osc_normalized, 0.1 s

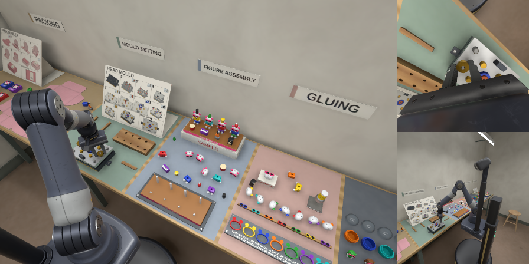R 381 296 872, 0 0 -100, -80 59 0, 29. Base. Camera 13 -414 1736, 60 30 -74, 45 -89 0

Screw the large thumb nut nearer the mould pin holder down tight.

[0.000, 0.000, 0.000, 0.000, 0.000, 0.000, 1.00, 0.000, 0.000, 0.000]
